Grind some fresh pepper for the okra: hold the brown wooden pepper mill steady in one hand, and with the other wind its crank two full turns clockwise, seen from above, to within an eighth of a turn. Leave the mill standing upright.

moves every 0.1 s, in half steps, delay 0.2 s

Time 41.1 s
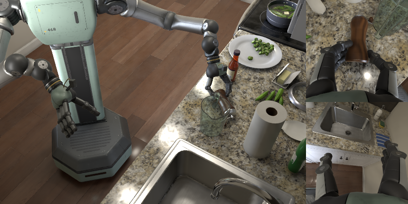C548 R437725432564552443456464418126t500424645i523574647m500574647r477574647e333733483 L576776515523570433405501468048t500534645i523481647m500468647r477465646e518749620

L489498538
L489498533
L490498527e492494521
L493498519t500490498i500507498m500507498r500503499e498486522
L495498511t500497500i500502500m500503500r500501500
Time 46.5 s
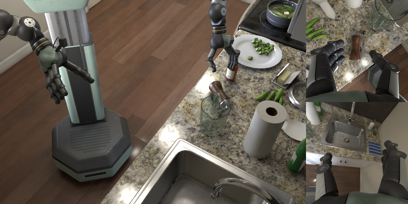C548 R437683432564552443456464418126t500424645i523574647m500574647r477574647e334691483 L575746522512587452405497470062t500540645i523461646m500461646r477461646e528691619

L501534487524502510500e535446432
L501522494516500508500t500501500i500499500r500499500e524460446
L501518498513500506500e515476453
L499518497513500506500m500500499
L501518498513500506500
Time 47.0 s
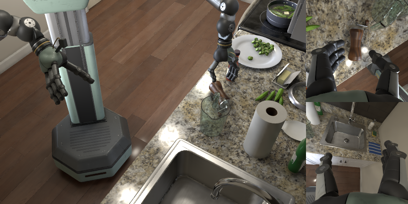C548 R437683432564552443456464418126t500424645i523574647m500574647r477574647e333691483 L576756519504596471405495470062t500540645i523461647m500461647r477461647e537678603

L502520497514500504500
L499524494516502505500
L496524491515502507500
R498498503 L495522490515502507500e494512426
L495518492513502506500e498492435
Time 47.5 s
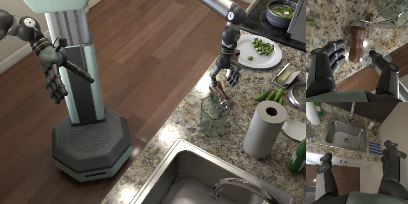C548 R437683432564552443456464418126t500424645i523574647m500574647r477574647e333691483 L577763517498599484405493469062t500540645i523461647m500461646r477461647e537683587

L499506497
L499498502503500499500
hold
hold
hold
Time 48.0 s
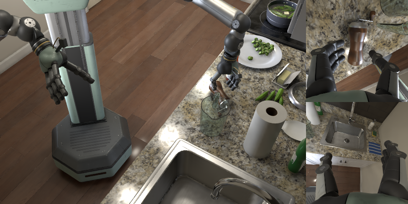C548 R437683433564552443456464418126t500424645i523574647m500574647r477574647e334691483 L578766516495599491405493470062t500540645i523461647m500461646r477461647e536681579

R496498500
hold
L494496501
hold
L495498504
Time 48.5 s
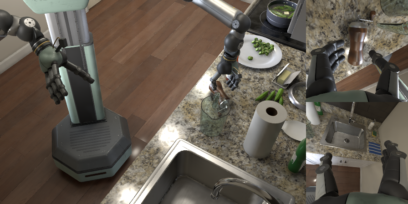C548 R437683432564552443456464418126t500424645i523574647m500574647r477574647e333691483 L577766516495599491405493470062t500540645i523461647m500461646r477461647e536682578

hold
hold
L496514502
L496532500t500496500i500502500m500502500r500502500
L496542500t500499500i500501500m500501500r500501500
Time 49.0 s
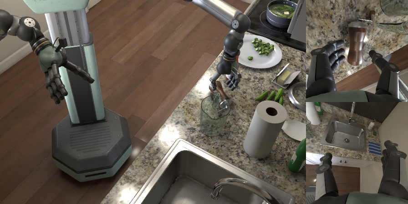C548 R437683432564552443456464418126t500424645i523574647m500574647r477574647e333691483 L577767516495599491405493470062t500540645i523461647m500461646r477461647e536682578

L497542501t500497500i500502500m500502500r500502500
L496536500t500493499i500504499m500504500r500504499
L494524501t500500501i500501500m500501500r500501500
L496512502t500502500
L496502502
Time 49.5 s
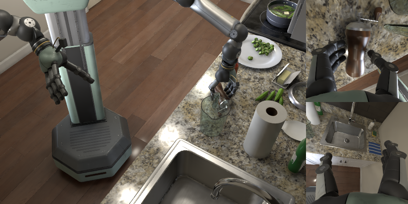C548 R437683432564552443456464418126t500424645i523574647m500574647r477574647e333691483 L577778515495599491405493470054t500536644i523464646m500464646r477464646e534687575

hold
Lt500498500i500502500m500502500r500502500
Lt500495500i500505500m500505500r500505500
hold
Lt500495500i500505500m500505500r500505500
Lt500495500i500505500m500505500r500505500
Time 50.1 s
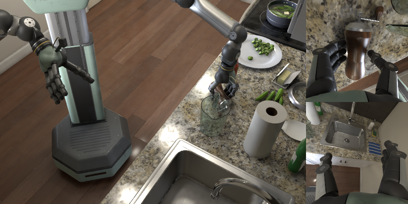C548 R437683432564552443456464418126t500424645i523574647m500574647r477574647e333691483 L577778515495599491405493470051t500535645i523466647m500467646r477466647e534687575

Lt500495500i500501500m500505500r500505500
Lt500495500i500499500m500504500r500505500
Lt500501500m500504500r500500499
Lt500496499i500503499m500501500r500502499
Lt500488497i500507499m500505499r500506499
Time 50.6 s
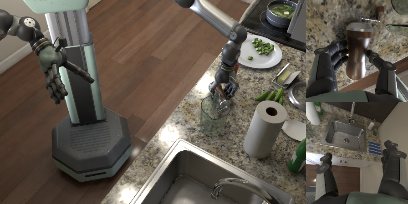C548 R437683432564552443456464418126t500424645i523574647m500574647r477574647e333691483 L577778515495599491405493470043t500532645i523468647m500471647r477470647e534687575

Lt500481494i500510498m500508498r500510498
Lt500480494i500510498m500509498r500510498
Li500511498m500510498r500511498
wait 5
L498494503
hold
hold
L495496504
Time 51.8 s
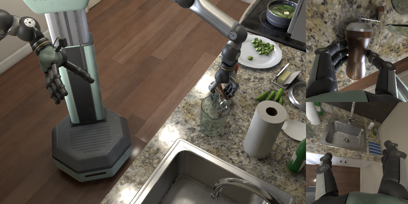C548 R437683432564552443456464418126t500424645i523574647m500574647r477574647e333691483 L577778515495599491405493470040t500530644i523470646m500472646r477471646e534687575

L495494504
L496488502
L498482503498500499500
L499474506493498496500
L498470508488498493500
L498466511483496490500
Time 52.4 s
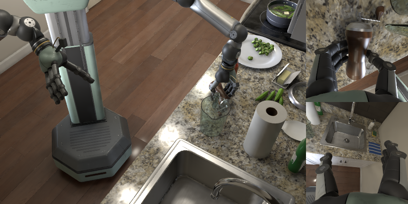C548 R437683432564552443456464418126t500424645i523574647m500574647r477574647e333691483 L577776515496599490405493470040t500530644i523470646m500472646r477471646e535686579

L496464510479496489500e515448579
L493472507480496490500e510446567
L491482504484498492500e504472543
R497500501 L490488501487498494500e497496536
L494488501487498494500e493512534
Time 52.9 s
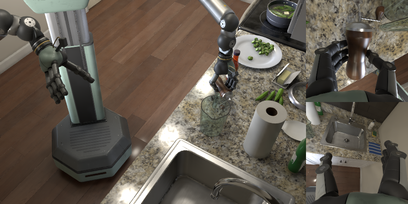C548 R437683433564552443456464418126t500424645i523574647m500574647r477574647e333691483 L577770517506597475406497467040t500530644i523470646m500472646r477471646e538675597

L496490507487498494500e492514535
L495488509487498494500e489514540
R495496504 L493482507482496491500e480536551
L493478507477496488500e466562563
L494476510473494486500e455570569
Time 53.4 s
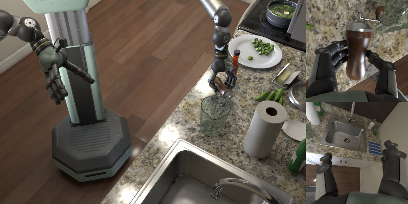C548 R438683432564552443456464418126t500424645i523574647m500574647r477574647e334691483 L576767516512592463406498466040t500530644i523470646m500472646r477471646e535679609

L494476510470494484500e448566569
R496498502 L492480509468494483500
L490482508467494482500
L490484508466494484500
L490488508467492485500
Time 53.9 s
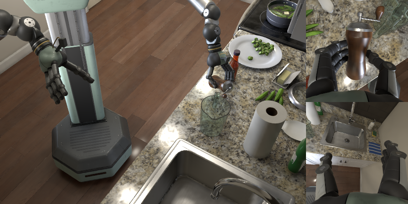C548 R437683432564552443456464418126t500424645i523574647m500574647r477574647e333691483 L575762518526576441408502461040t500530644i523470646m500472646r477471646e520697629

L490492508468492483500e436548536
L488494509467494482500e434548527
L488496509467494482500e432552519
L489500507467494482500e435552507
L490502505467494482500e437552496
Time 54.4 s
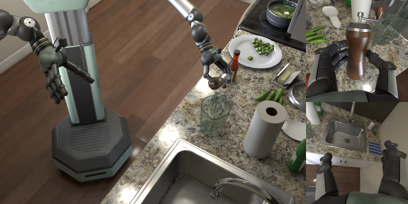C548 R437683432564552443456464418126t500424645i523574647m500574647r477574647e334691483 L573760520541550424411503454040t500530644i523470646m500472646r477471646e501711638

L488506504466494484500e440552487
L489508503466494484500e445550478
L491510504467492482500e451548470
L491512504468492483500
L492514502472494485500
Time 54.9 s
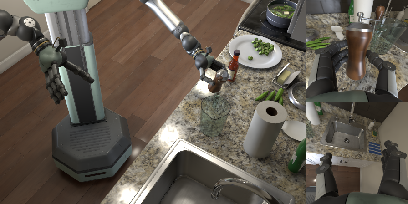C548 R437683432564552443456464418126t500424645i523574647m500574647r477574647e334691483 L571761520551516416415502448040t500530644i523470646m500472646r477471646e485724634

L493516503475496487500
L494516501482498491500
L494514501489498495500
L494512501
L494506501498500499500
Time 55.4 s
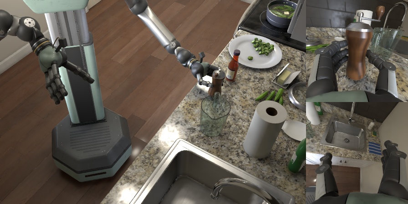C548 R437683432564552443456464418126t500424645i523574647m500574647r477574647e334691483 L570765520556491417417500444040t500530644i523470646m500472646r477471646e478732625

hold
hold
Lt500482495m500511497
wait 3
L499500502
L499504502
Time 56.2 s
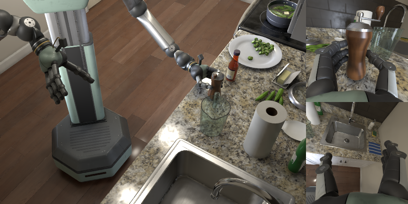C548 R437683432564552443456464418126t500424645i523574647m500574647r477574647e334691483 L570767520556490418417500444040t500530644i523470646m500473646r477471646e478733624

L497506501
L496506502
L496504502
L497502501
L497502501
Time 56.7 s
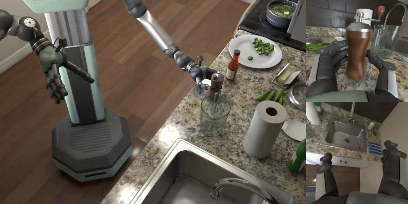C548 R437683432564552443456464418126t500424645i523574647m500574647r477574647e334691483 L570769520556490418417500444040t500530644i523470646m500473646r477471646e478733623

L499502502
L498502503
hold
L496502502
L498504503
L499496502
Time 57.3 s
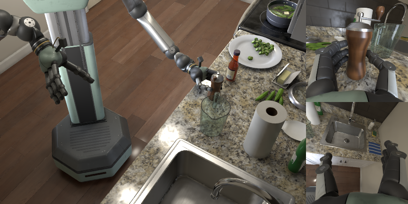C548 R437683432564552443456464418126t500424645i523574647m500574647r477574647e334691483 L570770520556490418417500444040t500530644i523470646m500473646r477471646e478734622

hold
hold
hold
hold
hold
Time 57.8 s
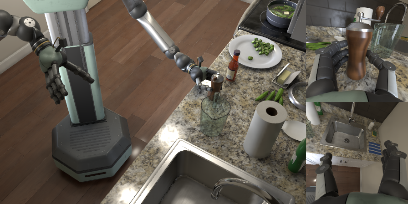C548 R437683432564552443456464418126t500424645i523574647m500574647r477574647e334691483 L570770520556490418417500444040t500530644i523470646m500473646r477471646e478734622

R490500508 L496498502t500488497i500507498m500507498r500507498
R483504516 L496500502t500497500i500502500m500502500r500502500
R475510522499502497500 Lt500501500i500499500m500499500r500499500
R472512527500502496500
R468514532500502496500 Li500499500m500499500r500499500
R464516536500502496500e454514514 Lt500500499i500499500m500499500r500499500
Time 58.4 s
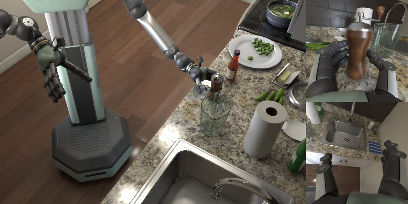C548 R434685436564551442454464418126t500424645i523574647m500574647r477574647e330694485 L570771520556490418417500444043t500533645i523470647m500472647r477470647e478734622

R464518536500502496500e443502512 Lt500503500i500496500m500496500r500496500
R462518535500502496500 L498496503t500508500i500493500m500491500r500492500
R462518535502500497500e468530525 L489496514t500511500i500490500m500489500r500490500
R464516536502500497500e487552532 L480494528t500512500i500489500m500488500r500489500
R464516536500502496500e498560538 L468492544t500512500i500488500m500488500r500488500
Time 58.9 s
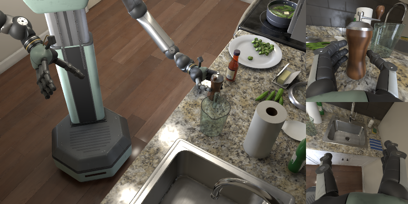C548 R424690445565548441451467419126t500424645i523574647m500574647r477574647e317699490 L570771521556490418417500444054t500537645i523464647m500466647r477465647e478734623

R464518536500502496500e500560542 L458490556t500510500i500490500m500489500r500490500
R463518538500502496500e501556545 L449484565
R462516535500502496500e496550545 L445476567
R463516534500502496500e484540542 L441470565
R465518535500502496500e467526538 L442464560r500499500
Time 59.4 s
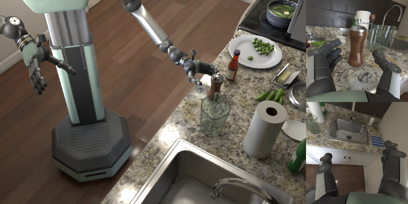C548 R415695454566546441449469420126t500424645i523574647m500574647r477574647e316715502 L559768535556490418417500444083t500551645i523450647m500450647r477451647e467728637

R468516532500502496500e450508532 L447460552
R471514529e440496529 L453460542
R476512523501502498500e450492523 L463466529
R483508516e463494517 L475472518
R492504509501500498500e479498511 L488484509
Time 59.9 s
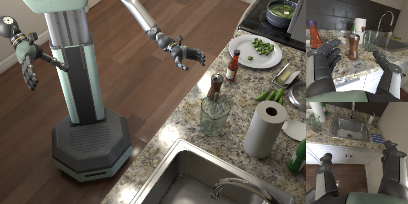C548 R406699463567544440447471420126t500424645i523574647m500574647r477574647e303717511 L545758549556490418417500444084t500551645i523450647m500450647r477450647e455719650

hold
hold
hold
hold
hold
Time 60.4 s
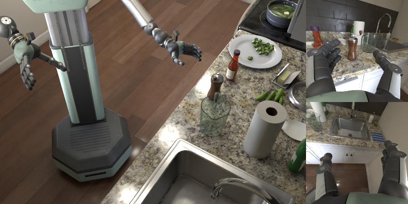C548 R405700464567544440446472420126t500424645i523574647m500574647r477574647e301717512 L543755550556490418417500444084t500552645i523450647m500450647r477450647e453717652

L499500502
hold
hold
L499500502
hold
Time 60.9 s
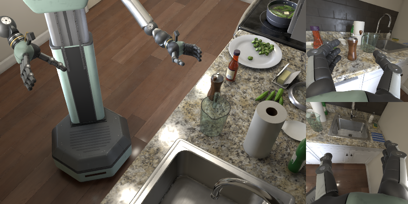C548 R405700464567544440446473420126t500424645i523574647m500574647r477574647e301717512 L543756550556490418417500444084t500552645i523450647m500450647r477450647e453717651

hold
hold
hold
hold
hold
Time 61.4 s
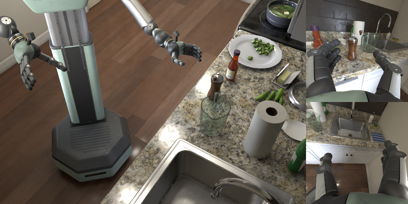C548 R405700464567544440446472420126t500424645i523574647m500574647r477574647e301717512 L543756550556490418417500444084t500552645i523450647m500450647r477450647e453717651

done
